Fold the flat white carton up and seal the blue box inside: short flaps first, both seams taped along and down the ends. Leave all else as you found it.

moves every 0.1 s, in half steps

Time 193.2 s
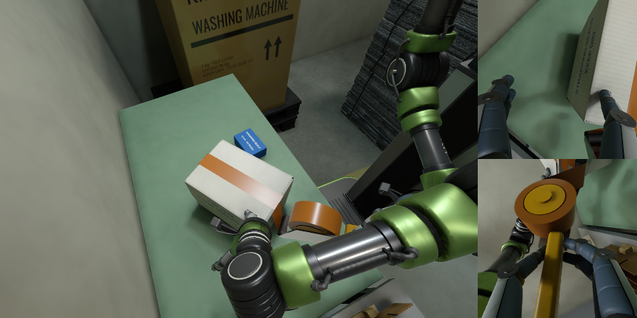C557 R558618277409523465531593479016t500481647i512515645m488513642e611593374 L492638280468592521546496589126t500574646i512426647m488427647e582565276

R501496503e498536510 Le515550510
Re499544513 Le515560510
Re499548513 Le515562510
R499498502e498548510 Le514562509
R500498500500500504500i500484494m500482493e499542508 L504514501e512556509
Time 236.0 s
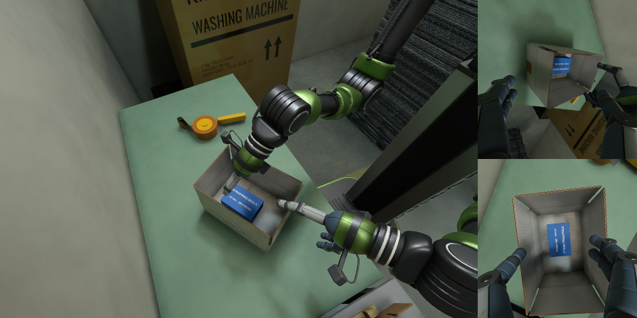C557 R495629321474595517557501582098t500442645i512557647m488556647e582608376 L531620284453579539431439540126t500572646i512429647m488429647e642615292

hold
R502498501
hold
R494496504506490502500t500509500i500492500m500493500 L501498503
R481492510513470505500t500512500i500488500m500489500 L499500504
R468488518523450507500t500512500i500488500m500489500 L496500505
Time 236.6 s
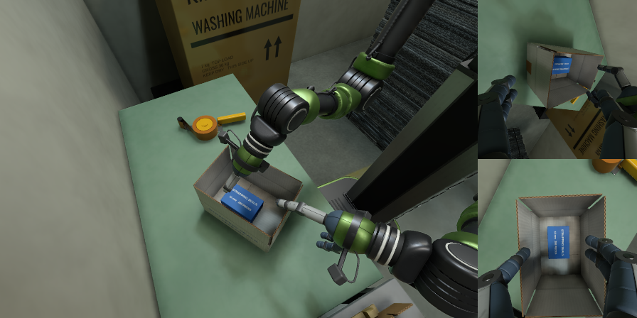C557 R494628321473594518552499585085t500449645i512551647m488551647e581608376 L531620285453579539431439540126t500572646i512429647m488429647e642615292

R457484522529436509500t500512500i500488500m500489500 L493502506
R451484526532428512500t500512500i500488500m500489500 L491502507
R449482528533422515500t500512500i500488500m500489500 L490502509
R446484529535418515500t500512500i500488500m500488500 L492502510
R444484528535414515500t500512500i500488500m500488500 L492502510
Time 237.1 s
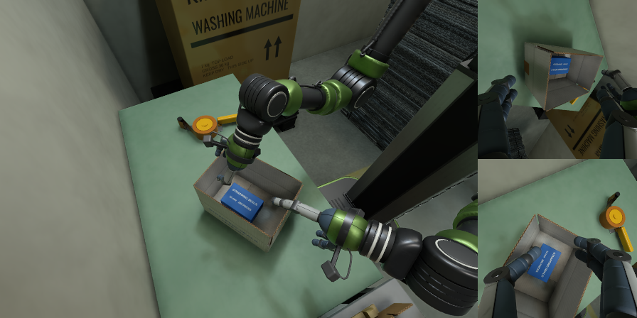C557 R482625327452586520499477597048t500468646i512532647m488533647e576606376 L529621286453579539431439540126t500572646i512429647m488429647e641615292

R444486530534412517500t500512500i500488500m500487500 L493502508
R442484529533410519500t500512500i500488500m500487500 L490502509
R444486530533408519500t500512500i500487500m500487500 L490504509
R444488530532408518500t500511500i500488500m500487500 L490504509
R446492531532406518500t500507498i500494498m500493498 L490504509
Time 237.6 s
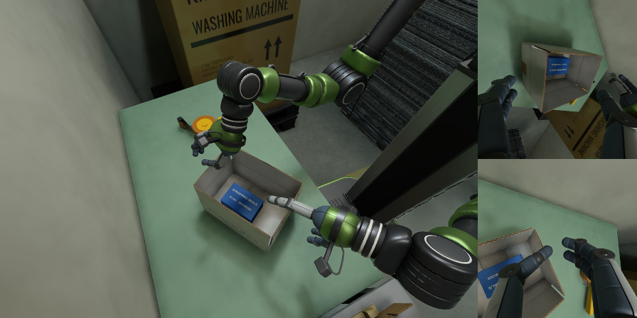C557 R469622333434575501447452570012t500486646i512514647m488515647e570604379 L526622288453579539431439540126t500572646i512429647m488429647e640615292

R448494530529406520500t500503500i500497500m500496500 L492502510
R453500529527406519500t500507498i500494498m500494498 L492502510
R458506527525406518500t500514494i500488496m500488496 L492502510
R463512524524406516500t500502499i500498499m500497499 L490502509
R469520520522406515500t500496502i500502501m500502501 L491502507
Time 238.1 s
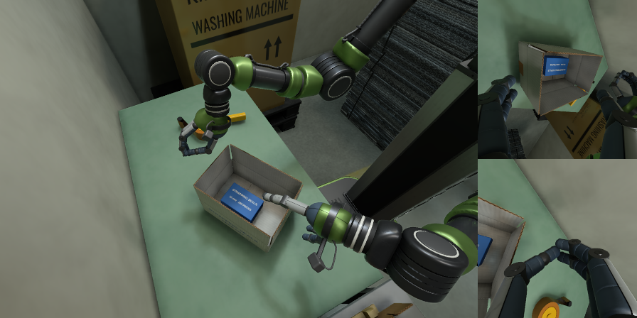C557 R459623337435569469425435512000t500494642i512507644m488506645e562600382 L524623289453579539431440540126t500572646i512429647m488429647e639615292

R477526517520406514500 L491502507
R484534513519408512500i500503502 L491502507
R494540511517412511500t500498501 L493502508
R500544506515416510500 L493502508
R503546503514420508500 L493502506
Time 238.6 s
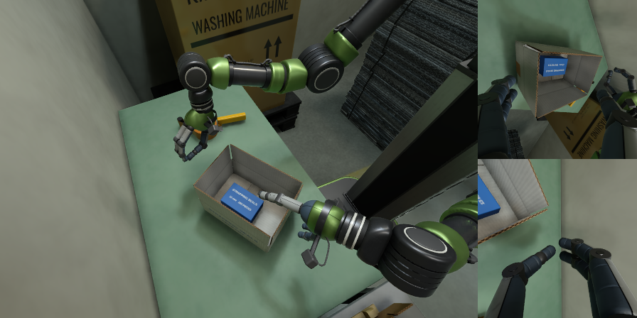C557 R457631339459570442441431459005t500489645i512511647m488510646e553595385 L522624291453579539431440540126t500572646i512429647m488429647e638615291

R506544502513426505500 L493502506
R506534502511442504500 L496502505
R506520502507464503500
hold
hold
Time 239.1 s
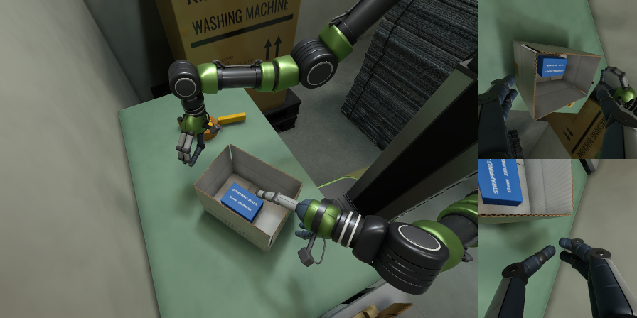C557 R457637339477573436459433438005t500488645i512511647m488510646e548590384 L521624292453579539431439540126t500572646i512429647m488429647e637615291

hold
R503498499
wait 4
R503498499
hold
hold
